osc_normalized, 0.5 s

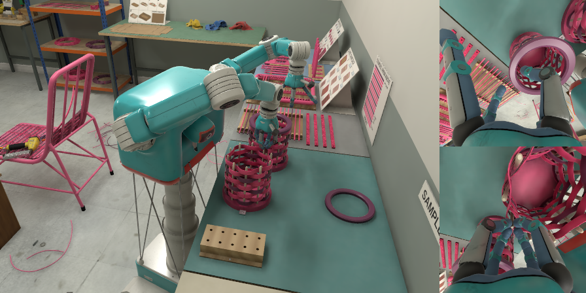R 337 102 202, -1 0 -100, -99 10 1, 9, tips 0 -11 123, 11 0 124, 0 11 123, -11 0 123. L 352 348 281, 1 -1 -100, 28 -96 1, 39, tips 0 26 123, 95 0 110, 0 -26 123, -95 0 109. Base. Camera 680 -919 880, -39 74 -54, 88 47 2

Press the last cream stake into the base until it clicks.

[-0.001, 0.008, 0.001, 0.000, 0.000, 0.000, 1.00, 0.000, 0.027, -0.010, -0.037, 0.000, -0.012, 0.000, -0.026, -0.009, 0.031, 0.000, -0.013, 0.000, 0.000, 0.000, 0.000, 0.000, 0.000, 0.37, 0.000, 0.000, 0.000, 0.000, 0.000, 0.000, 0.000, 0.000, 0.000, 0.000, 0.000, 0.000, 0.000, 0.000, 0.000]
